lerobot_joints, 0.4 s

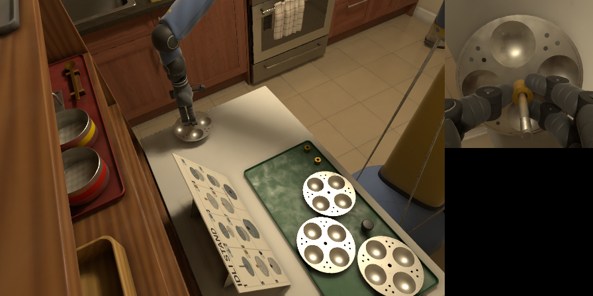R joints 61 68 -85 73 -65 -2 39, 673 -735 77, 0 4 -100, 58 82 3, 7, tips 0 -16 176, 15 15 178, -15 12 177. Torso joints 891. Camera 1028 28 912, -33 -52 -79, -76 64 -11
{"j1.pos": 60.6, "j2.pos": 68.4, "j3.pos": -85.1, "j4.pos": 73.3, "j5.pos": -65.1, "j6.pos": -1.9, "j7.pos": 38.9, "grip.pos": 5, "thumb_x.pos": 0.0, "thumb_y.pos": -16.2, "thumb_z.pos": 175.9, "index_x.pos": 15.2, "index_y.pos": 15.3, "index_z.pos": 177.8, "middle_x.pos": -15.2, "middle_y.pos": 12.3, "middle_z.pos": 177.2, "t1.pos": 891.4}

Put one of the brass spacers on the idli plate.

{"j1.pos": 59.6, "j2.pos": 67.8, "j3.pos": -85.2, "j4.pos": 72.4, "j5.pos": -63.8, "j6.pos": -1.9, "j7.pos": 38.5, "grip.pos": 0, "thumb_x.pos": 0.0, "thumb_y.pos": -4.0, "thumb_z.pos": 170.9, "index_x.pos": 15.2, "index_y.pos": 1.1, "index_z.pos": 171.9, "middle_x.pos": -15.2, "middle_y.pos": 5.3, "middle_z.pos": 174.2, "t1.pos": 891.4}
